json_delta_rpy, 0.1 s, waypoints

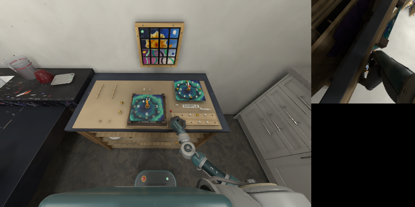R 458 -166 831, 87 -46 -18, 47 88 0, 6, tips 18 32 107, 19 60 107, 6 45 65, -10 42 58, -22 41 52. Base. Head 0 54. Camera 124 -4 1454, 59 0 -81, 0 -100 0

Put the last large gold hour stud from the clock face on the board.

{"arm": {"position": {"x": 0.3, "y": 0.0, "z": 0.0}, "grip": 0.00, "thumb": {"thumb_x": 0.0, "thumb_y": 2.4, "thumb_z": -0.8}, "index": {"index_x": 0.5, "index_y": -3.8, "index_z": -1.4}, "middle": {"middle_x": 0.0, "middle_y": 0.0, "middle_z": -0.3}, "ring": {"ring_x": -0.1, "ring_y": 0.1, "ring_z": 0.0}, "little": {"little_x": 0.8, "little_y": -0.4, "little_z": -0.4}}, "base": {"forward": 0.8, "left": 0.5, "turn_left": 0.0}}
